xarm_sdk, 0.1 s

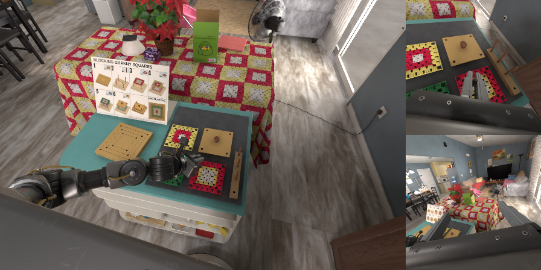R 466 -424 1402, 86 50 -7, 51 -86 6, 110. L 503 142 923, 67 -37 -64, -48 -87 0, 7. Base. Camera 123 20 1584, 59 17 -79, 27 -96 0
right.set_servo_cartesian([465.8, -424.1, 1402.0, 138.3, -84.7, 72.2])
right.set_gripper_position(850)
left.set_servo_cartesian([502.9, 142.2, 923.0, -180.0, -50.2, -29.0])
left.set_gripper_position(50)
base.move(0.0, 0.0, 0.0)

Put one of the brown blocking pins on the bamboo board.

right.set_servo_cartesian([465.8, -423.9, 1402.1, 138.3, -84.6, 72.2])
left.set_servo_cartesian([518.6, 198.8, 922.9, -180.0, -50.2, -23.5])
left.set_gripper_position(2)
